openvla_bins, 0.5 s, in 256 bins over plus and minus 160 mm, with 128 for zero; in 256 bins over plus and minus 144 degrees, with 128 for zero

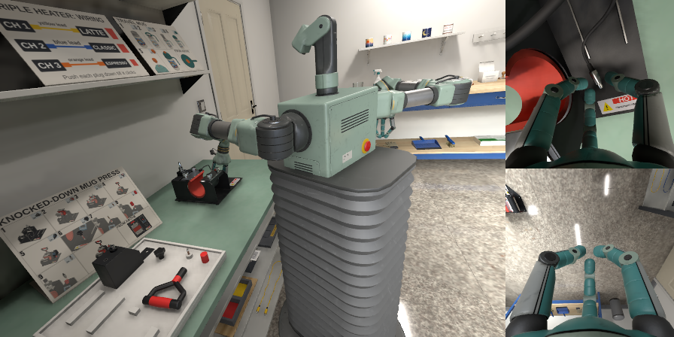R 665 -172 1205, 15 92 37, -58 -22 78, 14, tips 0 -15 147, 13 8 146, -13 7 146. L -177 49 1271, -16 90 40, 25 -35 90, 22, tips 0 34 147, 10 -6 147, -10 -6 146. Base. Camera 1372, -15 -91 -38

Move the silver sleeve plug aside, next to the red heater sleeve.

128 128 128 128 128 128 26 128 128 128 128 128 128 128 128 128 125 143 135 128 128 128 40 128 128 128 128 128 128 128 128 128 128 128 128
